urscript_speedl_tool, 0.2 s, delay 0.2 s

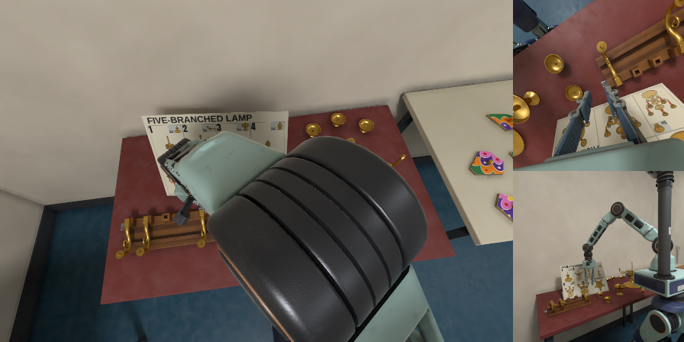R -149 672 201, 1 100 -2, -99 1 12, 32. Base. Camera 814, -4 90 43, 100 4 0

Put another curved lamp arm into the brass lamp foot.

speedl(in_tool([0.013, 0.055, 0.061, -0.01, -0.02, -0.25]), a=5)
rq_move(196)
set_base([0.000, 0.000, 0.00])
